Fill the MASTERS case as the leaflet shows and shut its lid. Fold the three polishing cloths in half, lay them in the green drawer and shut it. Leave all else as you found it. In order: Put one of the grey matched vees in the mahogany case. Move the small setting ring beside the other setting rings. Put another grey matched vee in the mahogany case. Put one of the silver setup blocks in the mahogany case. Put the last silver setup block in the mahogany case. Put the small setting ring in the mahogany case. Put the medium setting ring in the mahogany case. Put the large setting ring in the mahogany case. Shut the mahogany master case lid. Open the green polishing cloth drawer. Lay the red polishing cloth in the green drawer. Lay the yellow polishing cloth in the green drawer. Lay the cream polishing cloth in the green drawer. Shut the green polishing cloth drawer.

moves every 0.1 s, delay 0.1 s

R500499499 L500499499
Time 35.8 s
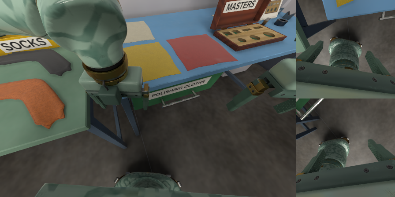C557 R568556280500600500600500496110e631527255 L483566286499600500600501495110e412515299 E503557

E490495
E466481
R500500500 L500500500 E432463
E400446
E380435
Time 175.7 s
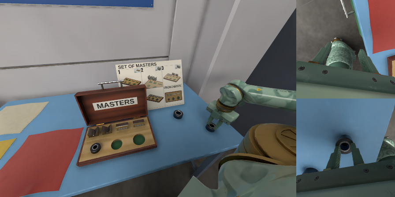C538 R584608332500600500547500412027e627537276 L399592241500600501536499593070e379553173 E462538

R500508500500500500483
hold
hold
hold
R501508501500500500491
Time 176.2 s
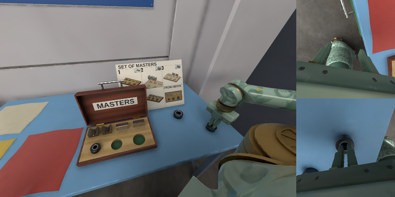C538 R584608332500600500547500412009e627537276 L399592241500600501536499593070e379553173 E462538

hold
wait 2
R501502501
R501497501499500500517
R500494501
R500493499500500500526
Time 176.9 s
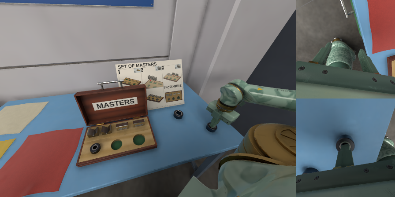C538 R584607332500600499547499412017e627536275 L399592240500600500536500593070e379553172 E462538

R500495499
R500498500500500500519
R500499500
R501499500500500500508
R501499500
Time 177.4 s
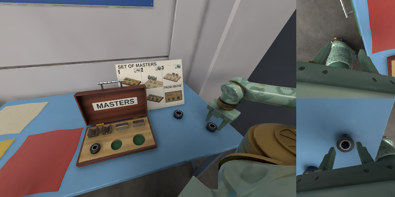C538 R584605332500600499547499412054e627536275 L399592240500600500536500593070e379553172 E462538

hold
hold
R500509500
R500517500501500500500
R500513500e501506500
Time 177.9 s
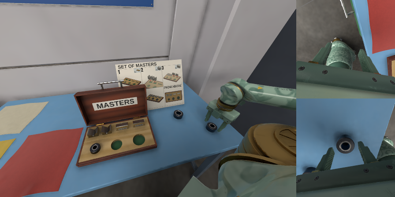C538 R584608332500600499547499412062e627536276 L399592241500600500536500593070e379553172 E462538

R500504500
hold
R500500500
hold
hold
R500500499500500500460
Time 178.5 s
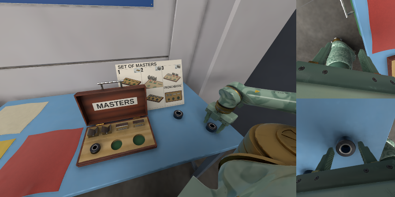C538 R584610332500600500547500412062e627538276 L399592241500600500536500593070e379553172 E462538

R500500500500500500460
R500499500500500500460
R500499500500500500490
R500499500500500500490
R500499500500500500490
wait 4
R500489500
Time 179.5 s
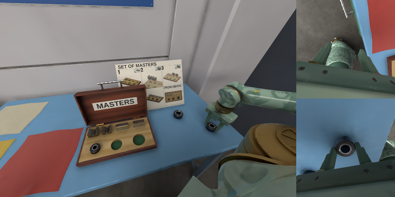C538 R584610332500600500547500412047e627538276 L399592241500600500536500593070e379553172 E462538

R497477499501499500500
R488469496500498500500
R478465494500497500500e499497506
R467472493500496500500e497502517
R459483492500495500500e494503528
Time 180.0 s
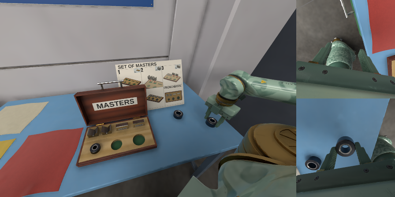C538 R575596330500600501551501414047e626536279 L399592241500600500536500593070e379553172 E462538

R455492490500495500500e491506535
R453495490500494500500
R453497490500493501500
R453499489499493501500
R453500490499494501500
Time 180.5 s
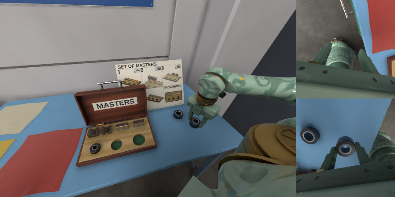C538 R552593325500600501559500420047e621538296 L399592241500600500536500593070e379553172 E462538

R453500492499494500500
R453499490500493500500
R453499488501493501500
R454499487500493501500
R454499489500493501500e449505536
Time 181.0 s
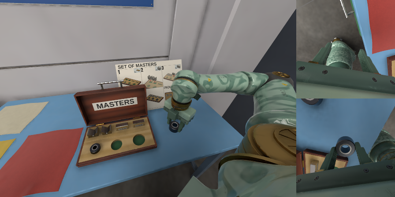C538 R527593320500600501569500427047e601542322 L399592241500600500536500593070e379553172 E462538

R454499490500494501500
R453499490500494501500
R453499490500493500500
R453499490500493500500
R453499490500494501500
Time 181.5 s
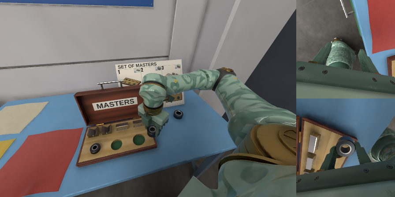C538 R501593314501600500577500437047e572545338 L399592241500600500536500593070e379553172 E462538

R453499491500494501500
R453500492500494501500
R453501492500495501500
R453505492500496501500
R456508492500496501500
